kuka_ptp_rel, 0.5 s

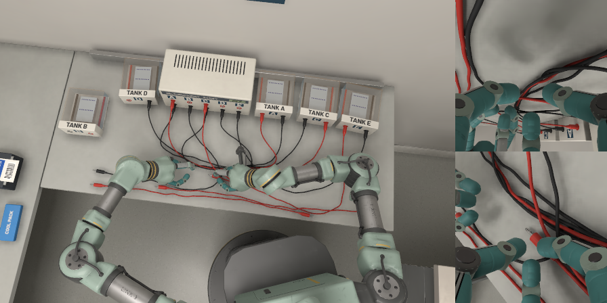R joints 65 22 -81 114 65 -70 -128, 473 99 42, 33 61 -72, -34 -63 -69, 13, tips 0 -14 146, 13 8 147, -13 8 147. L joints 87 54 -103 91 143 -63 -111, 517 206 51, 2 -64 -77, 85 41 -32, 26, tips 0 21 146, 18 -11 146, -18 -10 147. Torso joints 306. Base. Camera 250 121 1242, 24 -5 -97, -22 -97 0

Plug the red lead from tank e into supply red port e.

R: PTP_REL {A1 -0.79, A2 -0.60, A3 -0.29, A4 -1.46, A5 -0.99, A6 1.03, A7 -0.98}
R: GRIP(0.0)
R: SET_thumb({thumb_x 0.0, thumb_y 6.3, thumb_z 0.1})
R: SET_index({index_x -6.5, index_y -2.7, index_z 0.3})
R: SET_middle({middle_x 6.4, middle_y -3.3, middle_z 0.3})
L: GRIP(25.7)
